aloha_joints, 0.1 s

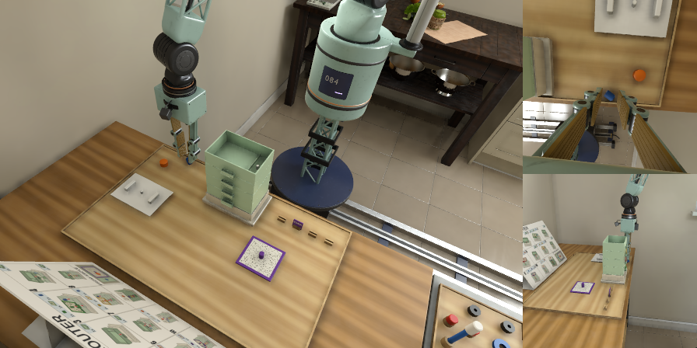R joints 22 54 104 -1 22 -18, 743 -289 60, 0 0 -100, -6 -100 0, 34. Torso joints 259. Base. Camera 1316 220 784, -63 -26 -73, -47 88 9
[0.384, 0.936, 1.819, -0.011, 0.384, -0.313, 0.19, 0.259, 0.000, 0.000, 0.000]

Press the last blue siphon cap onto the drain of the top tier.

[0.384, 0.957, 1.817, -0.012, 0.365, -0.311, 0.19, 0.259, 0.000, 0.000, 0.000]
